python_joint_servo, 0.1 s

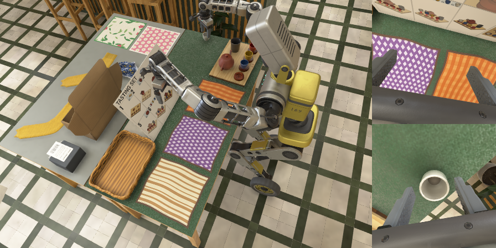R joints 103 40 -108 47 104 -90 -49, 574 -392 56, 0 0 -100, 81 -59 0, 62. L joints 131 29 -122 64 125 -98 27, 520 238 220, 0 0 -100, 0 -100 0, 110. Torso joints 237. Base. Camera 34 868 1186, 29 -44 -85, -91 -40 -10
right.servo_j([1.803, 0.696, -1.893, 0.817, 1.816, -1.570, -0.846])
right.gripper.move(0.062)
left.servo_j([2.282, 0.510, -2.124, 1.115, 2.181, -1.708, 0.474])
left.gripper.move(0.110)
torso.move(0.237)
base.move(0.000, 0.000, 0.000)

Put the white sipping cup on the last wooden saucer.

right.servo_j([1.775, 0.705, -1.889, 0.834, 1.807, -1.540, -0.838])
